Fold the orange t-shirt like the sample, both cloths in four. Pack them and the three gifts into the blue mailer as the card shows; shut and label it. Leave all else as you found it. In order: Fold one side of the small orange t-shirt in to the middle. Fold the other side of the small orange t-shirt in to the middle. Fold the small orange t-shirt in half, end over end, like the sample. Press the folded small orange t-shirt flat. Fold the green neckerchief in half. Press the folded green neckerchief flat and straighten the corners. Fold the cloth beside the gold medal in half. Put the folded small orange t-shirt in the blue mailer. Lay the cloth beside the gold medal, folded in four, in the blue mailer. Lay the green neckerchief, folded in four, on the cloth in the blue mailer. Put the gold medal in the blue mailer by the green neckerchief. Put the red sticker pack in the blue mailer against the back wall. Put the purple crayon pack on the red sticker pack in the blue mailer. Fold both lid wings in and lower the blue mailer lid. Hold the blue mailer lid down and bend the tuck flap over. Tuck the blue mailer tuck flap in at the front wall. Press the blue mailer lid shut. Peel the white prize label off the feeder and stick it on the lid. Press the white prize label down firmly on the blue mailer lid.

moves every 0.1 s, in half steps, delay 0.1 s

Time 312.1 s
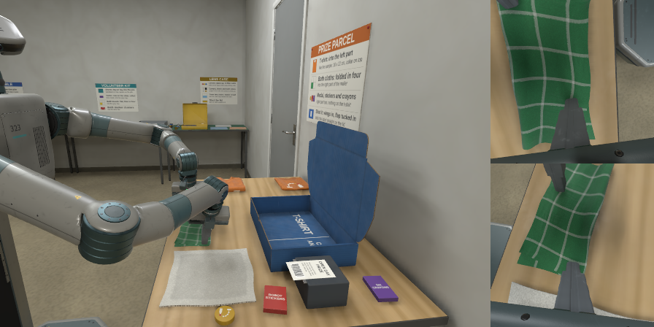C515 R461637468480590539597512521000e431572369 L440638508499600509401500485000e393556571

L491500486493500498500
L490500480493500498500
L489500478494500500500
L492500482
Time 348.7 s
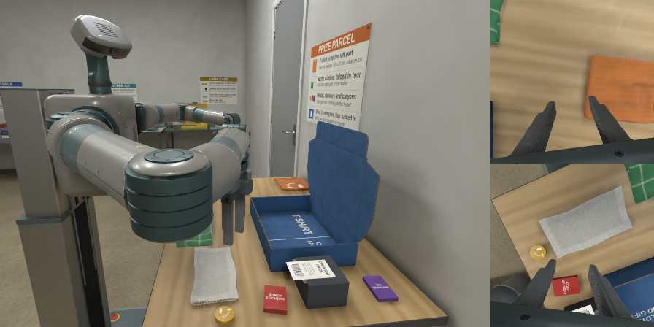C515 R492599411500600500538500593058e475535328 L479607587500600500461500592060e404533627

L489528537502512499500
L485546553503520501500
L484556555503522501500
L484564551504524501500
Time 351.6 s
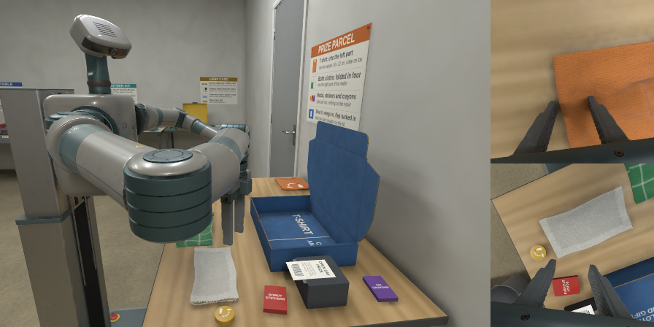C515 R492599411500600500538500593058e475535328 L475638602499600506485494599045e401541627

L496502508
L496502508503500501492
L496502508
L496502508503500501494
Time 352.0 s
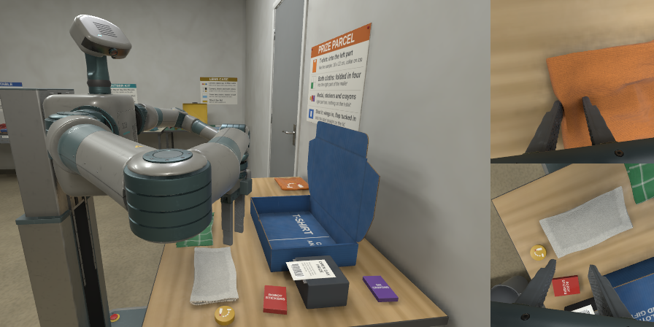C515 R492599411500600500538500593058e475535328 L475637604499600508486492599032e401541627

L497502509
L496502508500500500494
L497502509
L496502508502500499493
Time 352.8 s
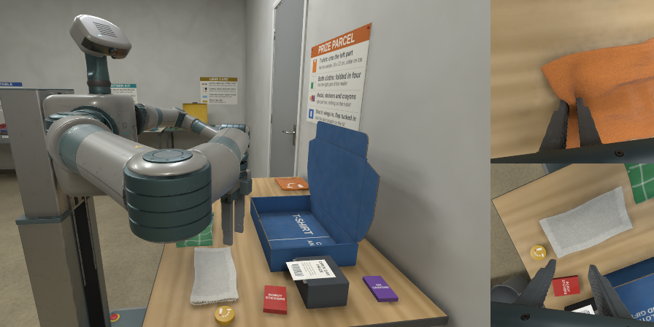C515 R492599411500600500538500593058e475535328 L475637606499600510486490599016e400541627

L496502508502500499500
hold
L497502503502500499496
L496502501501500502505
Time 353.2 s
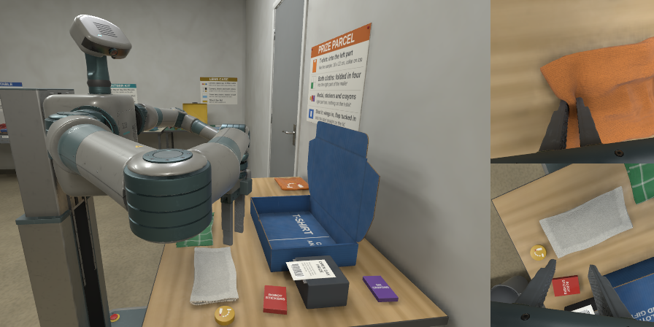C515 R492599411500600500538500593058e475535328 L475637607499599510486490598014e400541627

hold
L496504501501500502490
L496504501500498500493
L496504501500498500495
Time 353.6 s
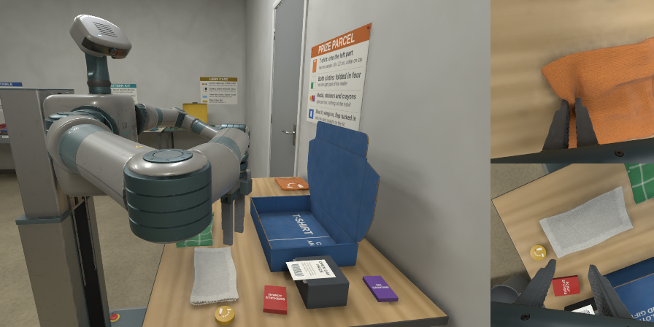C515 R492599411500600500538500593058e475535328 L475637607499599510486490598011e400541627

L496502501500500500495
L496504501500500500495e510492499
Le510492499
hold
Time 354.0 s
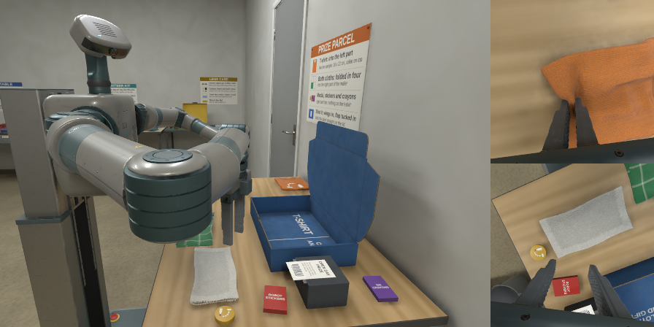C515 R492599411500600500538500593058e475535328 L474637607499599510486490598011e400540627

hold
hold
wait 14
L495486506498500501500
L497470509
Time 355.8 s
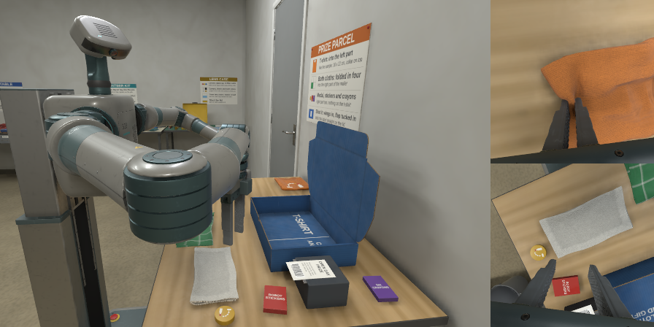C515 R492599411500600500538500593058e475535328 L474637607499599510486490598010e400539627

L496454514496500501500
L498444513496500499500
L497440511496500499500
L497438509496500499500
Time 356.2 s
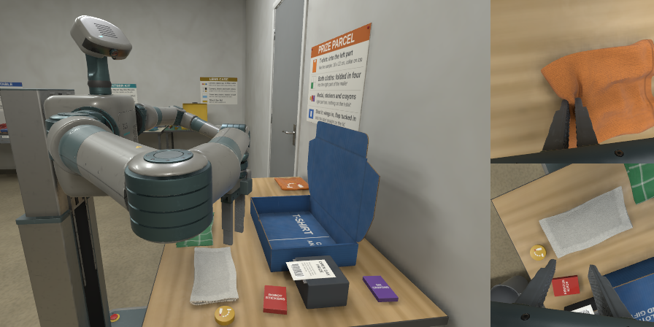C515 R492599412500600500538500593058e476535328 L474629609499600508485492599010e396537628

L499436509496500499500
L497434509496500499500
L499430511495498497500
L499426509497496497500
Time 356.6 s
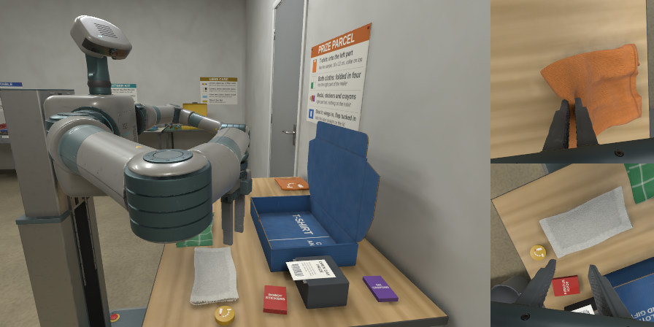C515 R492599412500600500538500593058e475535328 L474620611500600505485495599010e393534628

L499424509496494495500
L500422508496492495500
L500422508496492495500
L502422506496492495500
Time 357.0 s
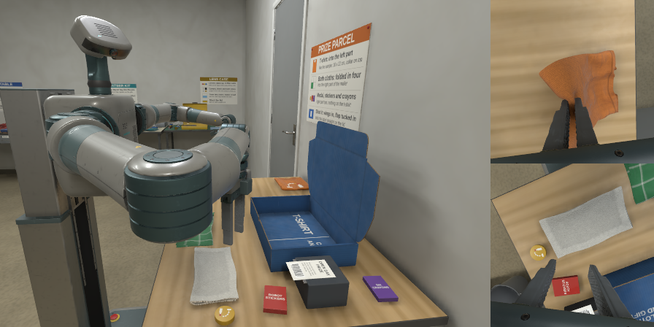C515 R492599412500600500538500593058e475535328 L474607613502600503482498598010e389532629

L501424504496490495500
L503426501496488495500
L505428496496480495500
L510430493498474492500
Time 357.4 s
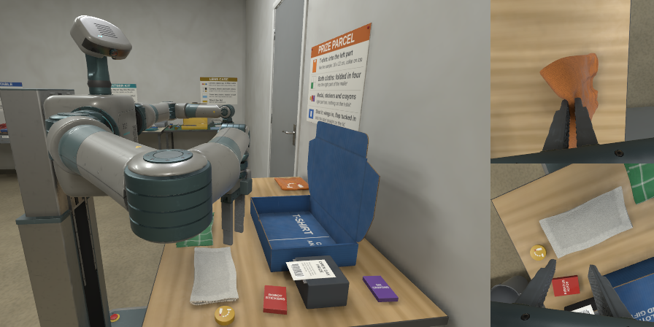C515 R492599412500600500538500593058e475535328 L475594614505600501476501597010e387530629

L512432486498468492500
L515432481498466492500
L515436474498466494500
L518440471498466494500
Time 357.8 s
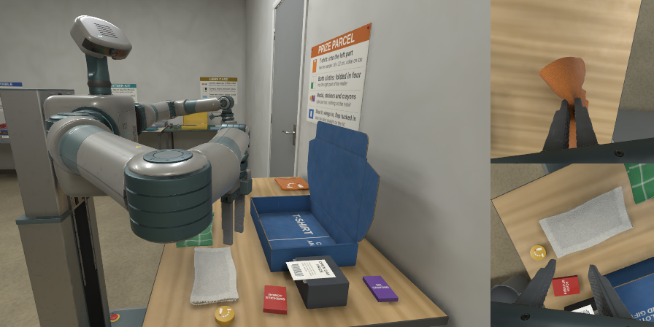C515 R492599412500600500538500593058e476535328 L477583612510600501458503591010e389529629

L518448469498464492500
L520454469498464492500e522484497
L517464467496464493500
L518468465496466495500
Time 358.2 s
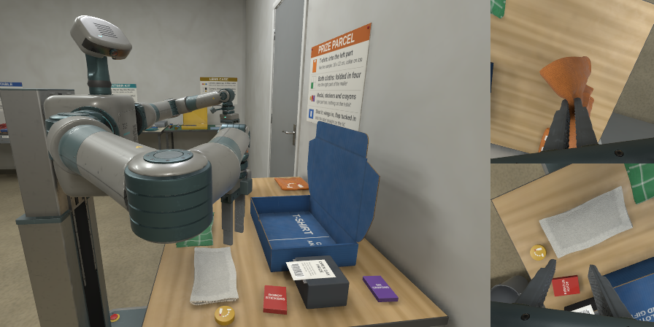C515 R492599412500600500538500593058e476535328 L481575607513599502441506580010e392526628

L518474463494466495500
L520474462494466495500
L520476462494466495500
L519476461495466497500
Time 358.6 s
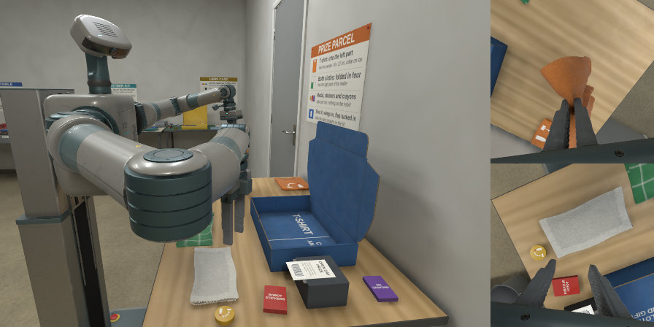C515 R492599412500600500538500593058e475535328 L484570601516599502426511567009e397525628

L518478459495468497500
L520480456495468497500
L520482456494470495500
L520484456494470495500
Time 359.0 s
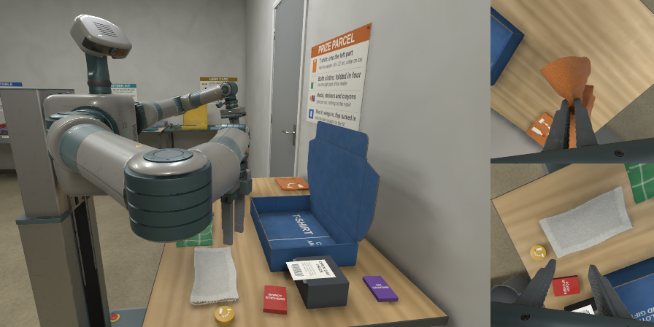C515 R492599411500600500538500593058e475535328 L488567593517599502414514549009e402524627

L518484457494470495500
L520486456495472497500
L520488456495472497500e537488491
L519490454495474497500e538484488
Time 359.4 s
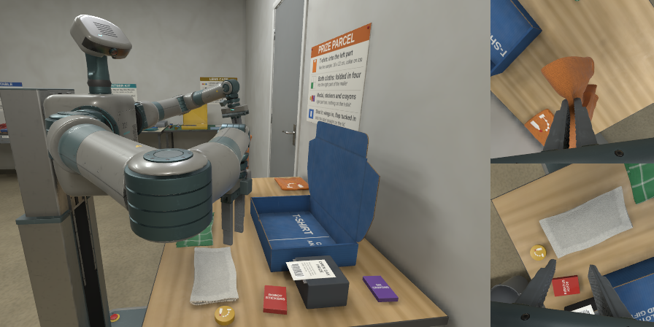C515 R492599411500600500538500593058e475535328 L491565587519598502408517535009e408522625

L517492455497474497500
L518492457497476497500
L518494457497476497500
L517496461495478497500
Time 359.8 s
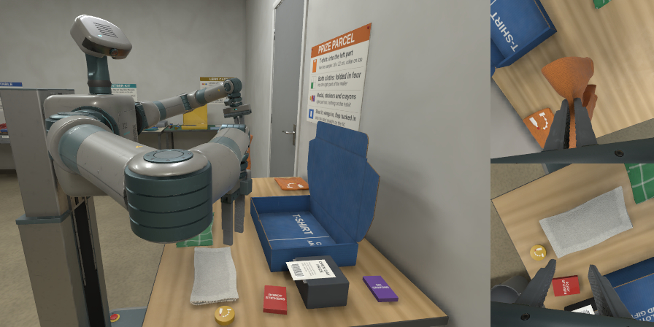C515 R492599411500600500538500593058e475535328 L495564579520598503404519519009e414520623

L510498472497484497500
hold
hold
L497496499
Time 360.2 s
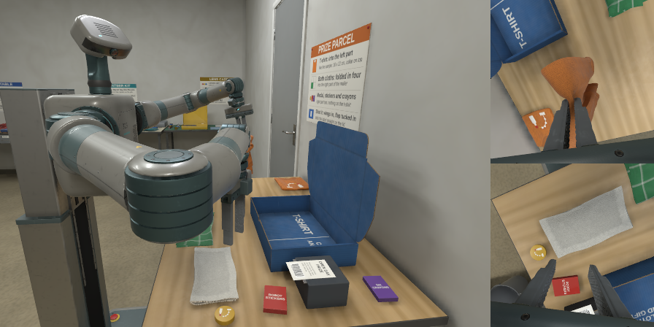C515 R492599411500600500538500593058e475535328 L497564575521598503403520512009e417520622

hold
hold
hold
hold
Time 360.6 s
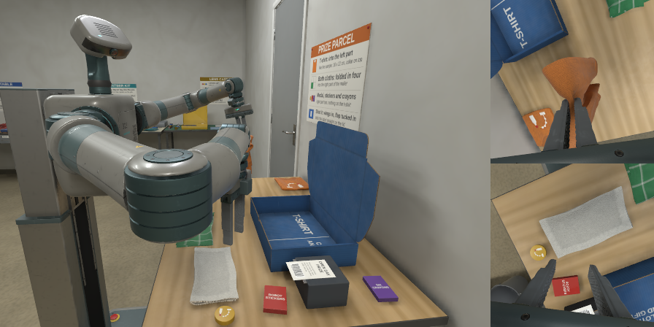C515 R492599411500600500538500593058e475535328 L497564575521598503403521512009e417520622

hold
hold
hold
hold
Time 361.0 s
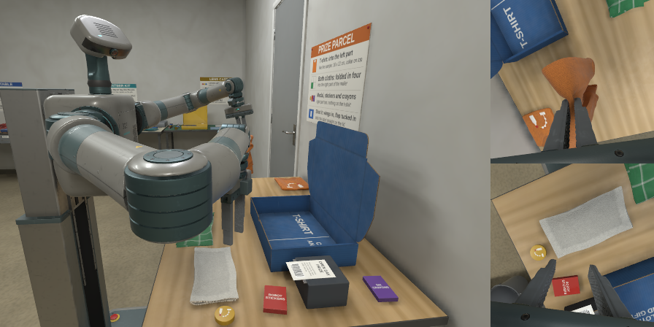C515 R492599411500600500538500593058e475535328 L497564575521598503403521512009e417520622

hold
hold
hold
hold
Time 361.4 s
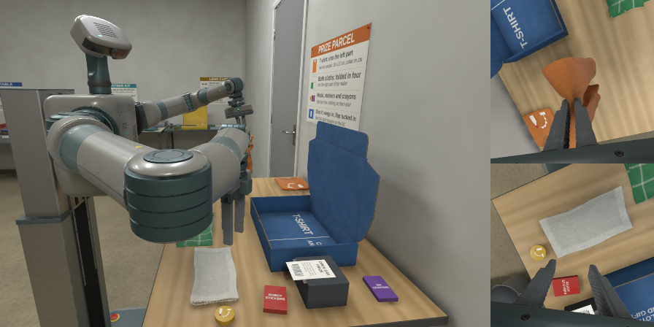C515 R492599411500600500538500593058e475535328 L497564575521598503403521512009e417520622

hold
hold
hold
hold
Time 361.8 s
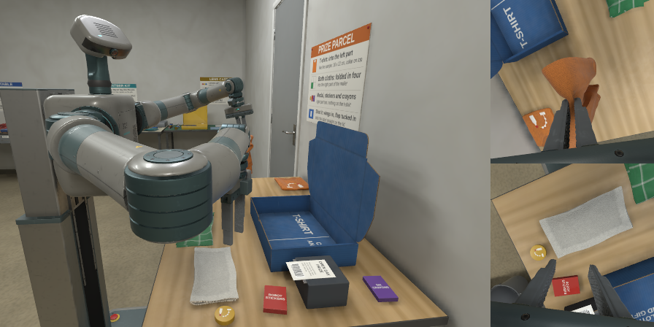C515 R492599411500600500538500593058e475535328 L497564575521598503403521512009e417520622

hold
hold
hold
hold
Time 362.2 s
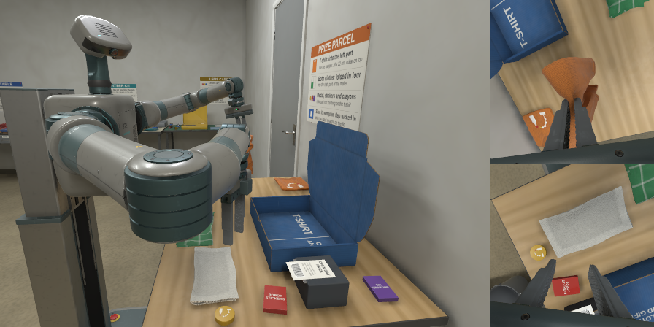C515 R492599411500600500538500593058e475535328 L497564575521598503403521512009e417520622

hold
hold
L507496483500498500500
L518496465499496498500
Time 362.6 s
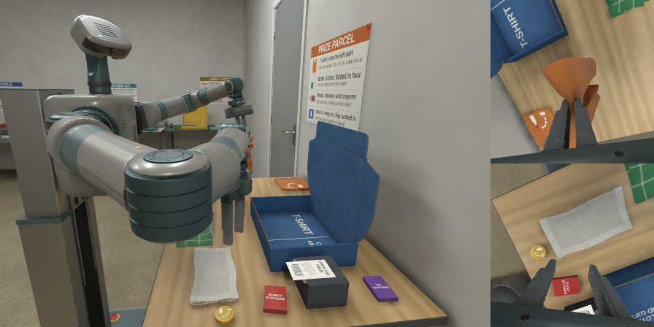C515 R492599411500600500538500593058e475535328 L497564575521598503403521512009e417520622

L526496450499494498500
L531496444499492496500
L532494442499492496500
L534494441496492495500
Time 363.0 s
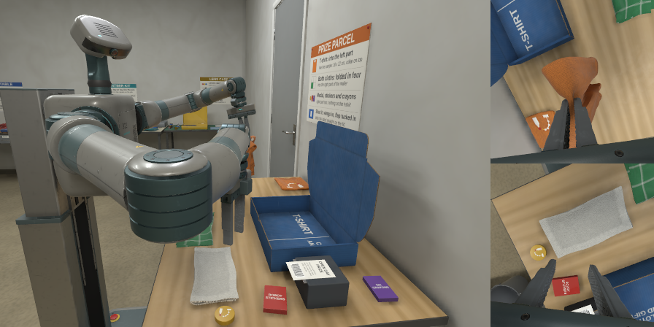C515 R492599411500600500538500593058e475535328 L502563568522597504403522509009e425518619

L536494441496492495500
L540496439496490495500e559488467
L541496437498490494500e563486461
L544496434498490494500e565488459
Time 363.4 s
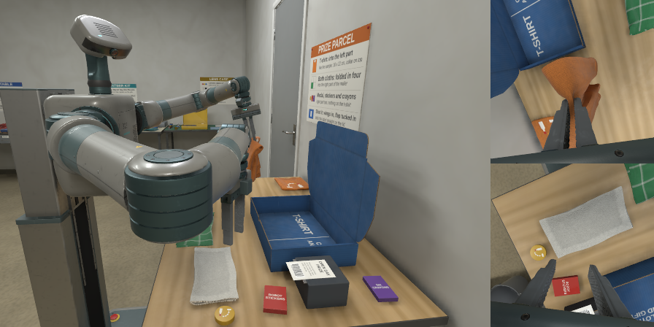C515 R492599411500600500538500593058e475535328 L508563558524597503403524503009e435516614

L546496433498490494500e564490457
L548496433498490494500
L549496435498490494500
L551496434498490492500
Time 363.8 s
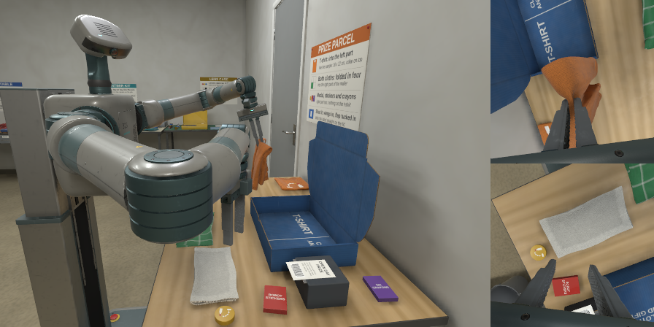C515 R492599411500600500538500593058e475535328 L518563545527596504404527497009e446515606

L551498434498490492500
L553498433498490492500
L554498433498492492500
L558498432498494492500
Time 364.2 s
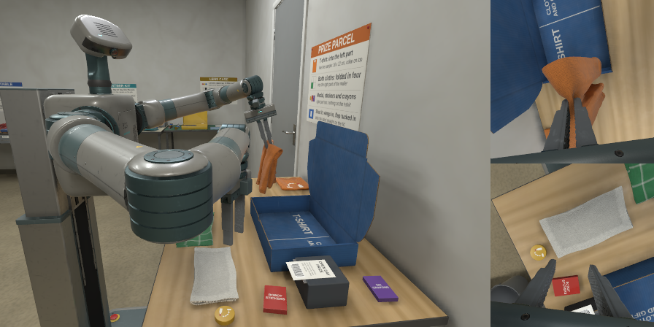C515 R492599411500600500538500593058e475535328 L526563535530595504405530491009e456514597

L562500430500496492500
L564504430499496490500
L566508429501496489500
L566512431501498489500
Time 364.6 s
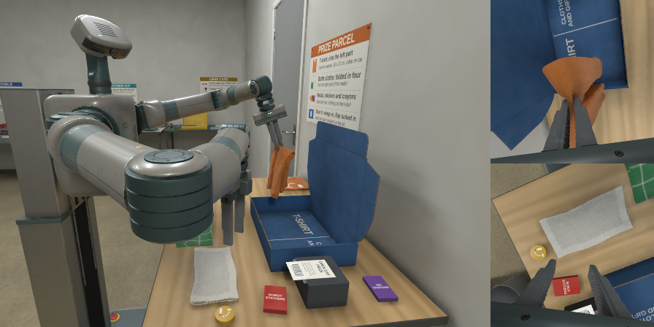C515 R492599411500600500538500593058e475535328 L537563523534594505407534489009e466514586

L566514437501498489500
L564516444499498490500e543506436
L558518457499498490500
L553520467499498490500
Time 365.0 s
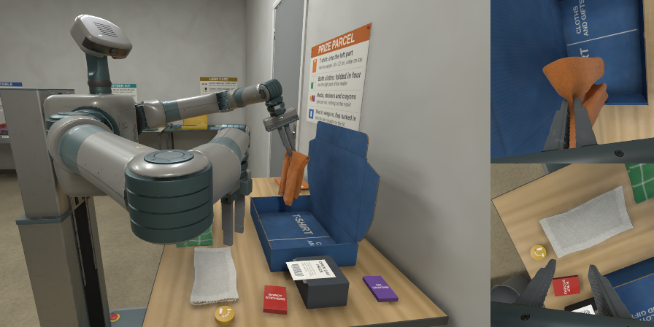C515 R492599411500600500538500593058e475535328 L550567512539592506409539487009e473515576

L544524480500498492500
L541530489500498492500
L536538495500500494500
L533548498500500494500
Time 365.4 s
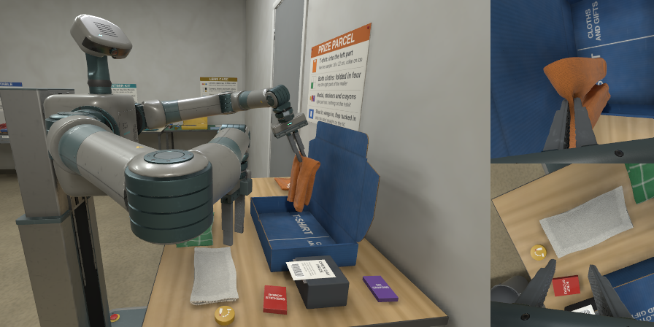C515 R492599411500600500538500593058e475535328 L557572509543590506411543487009e476518571

L529556499500500494500
L527560500500500494500
L524562503
L523558505501500496500
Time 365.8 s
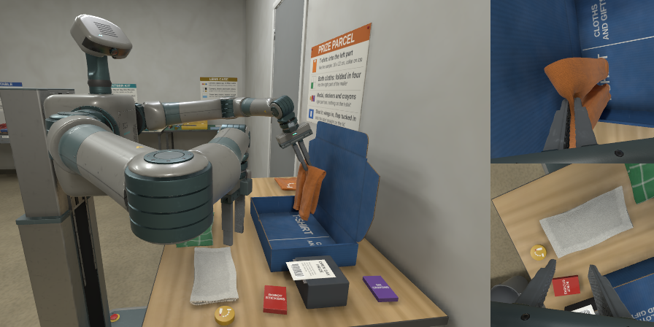C515 R492599411500600500538500593058e475535328 L562581508545589506412545487009e477524570

L514542504
hold
L499504503499500498500
hold
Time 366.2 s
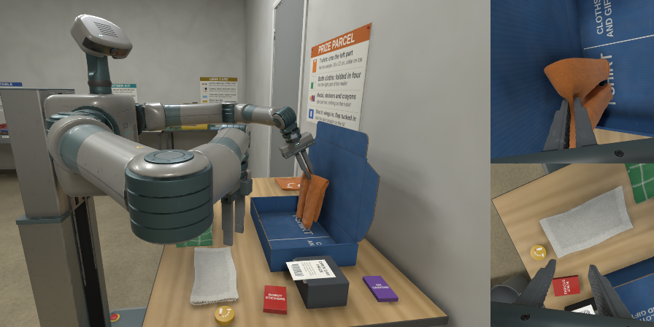C515 R492599411500600500538500593058e475535328 L565588509546588507412547487009e478528569

hold
hold
hold
hold
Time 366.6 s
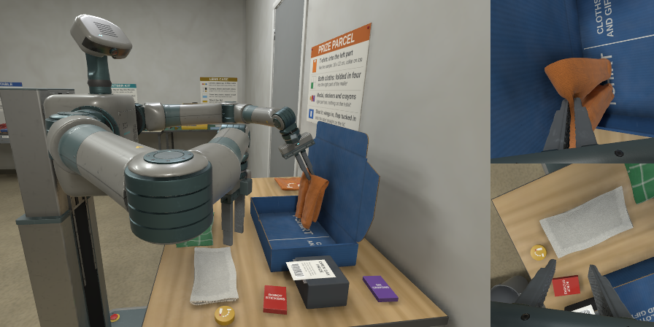C515 R492599411500600500538500593058e475535328 L565588509546588507413547487009e478528569

hold
L497496503
hold
hold
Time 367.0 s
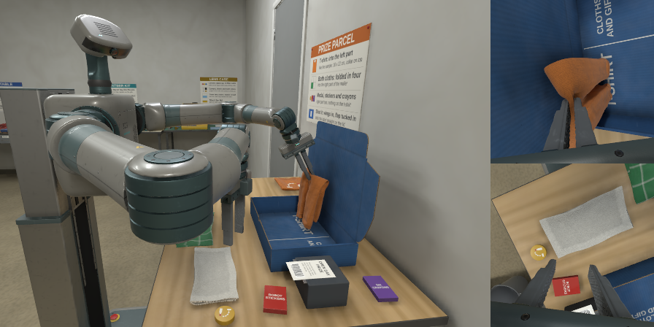C515 R492599411500600500538500593058e475535328 L565588509546588507413547487009e478528570

hold
hold
hold
hold
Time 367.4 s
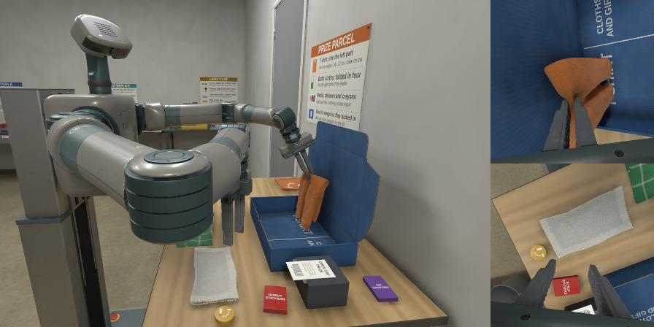C515 R492599411500600500538500593058e475535328 L565588509546588507413547487009e478528570

hold
hold
hold
hold
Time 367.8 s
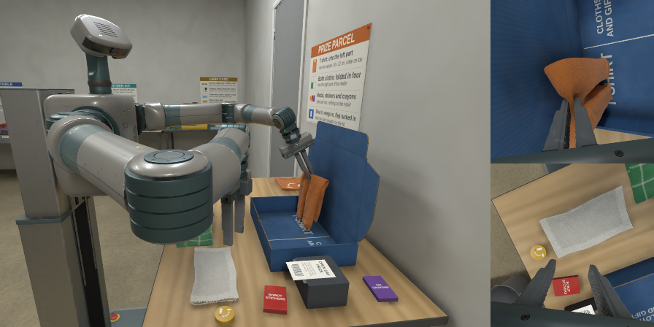C515 R492599411500600500538500593058e475535328 L565588509546588507413547487009e478528570

hold
hold
hold
hold
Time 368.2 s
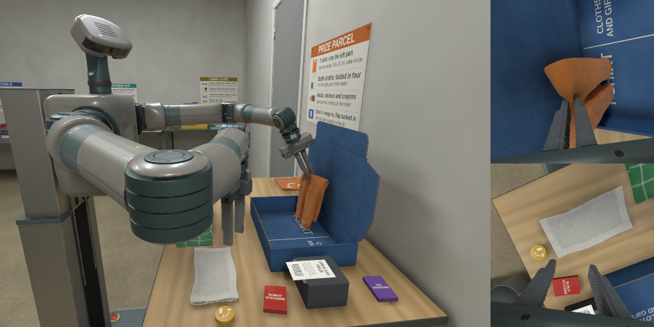C515 R492599411500600500538500593058e475535328 L565588509546588507413547487009e478528570

hold
hold
hold
hold
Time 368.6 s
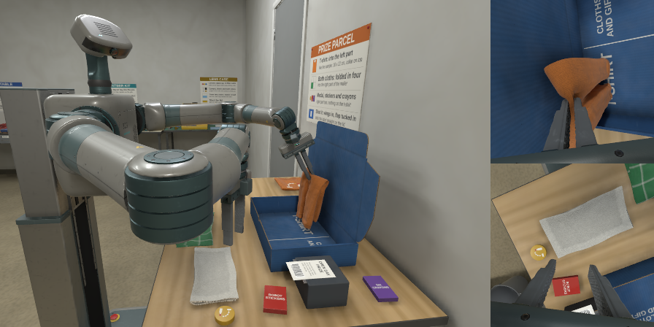C515 R492599411500600500538500593058e475535328 L565588509546588507413547487009e478528570

hold
hold
hold
hold
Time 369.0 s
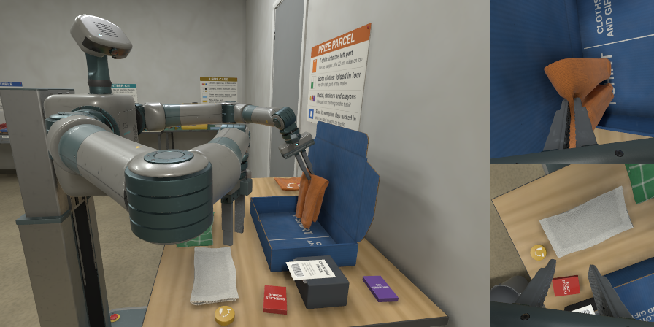C515 R492599411500600500538500593058e475535328 L565588509546588507413547487009e478528570

hold
hold
hold
hold
hold
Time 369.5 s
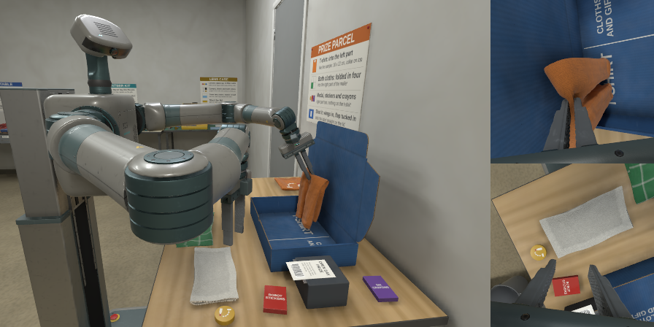C515 R492599411500600500538500593058e475535328 L565588509546588507413547487009e478528570

hold
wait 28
L511498503501500497500
L523500505501500496500
L531502507502500493500
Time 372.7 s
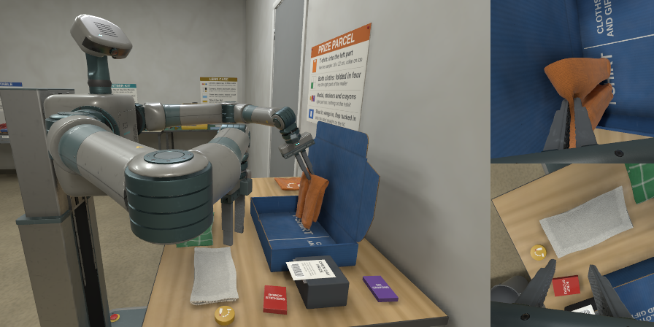C515 R492599411500600500538500593058e475535328 L566588509547588507413547487009e478528569

L531506507501500491500
L527508506501500491500
L522512504501500489500
L513516502501500489500
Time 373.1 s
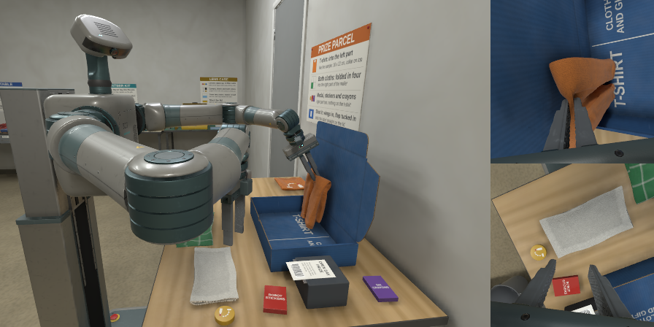C515 R492599411500600500538500593058e475535328 L571589510550586508415551488009e479530567

L504524501501500489500
L501530502501500489500
L497534503501500491500
L492532500500500494500
